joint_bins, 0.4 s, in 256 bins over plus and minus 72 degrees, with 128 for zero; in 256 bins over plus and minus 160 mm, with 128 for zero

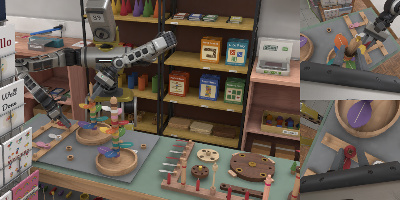R joints 91 55 -105 96 -58 64 -75, 433 -174 926, -13 53 -84, 97 26 1, 30. L joints 128 28 -119 110 -77 27 21, 467 -30 1103, 38 -61 -69, -85 -53 0, 26. Torso joints 414. Base. Camera 2018 259 1800, -91 0 -42, 0 100 0

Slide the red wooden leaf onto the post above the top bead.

140 136 126 146 119 117 168 48 127 127 124 129 122 124 132 112 128 128 128 128
